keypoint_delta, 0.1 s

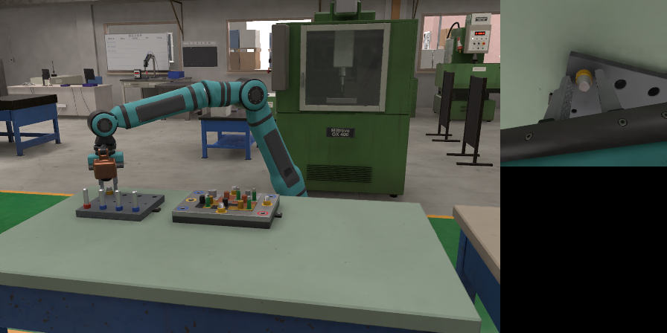R -487 437 1384, 0 100 0, 96 0 27, 31. Camera 1331, 0 26 97, 100 1 0

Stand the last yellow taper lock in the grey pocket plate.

R500506500500500499500500499
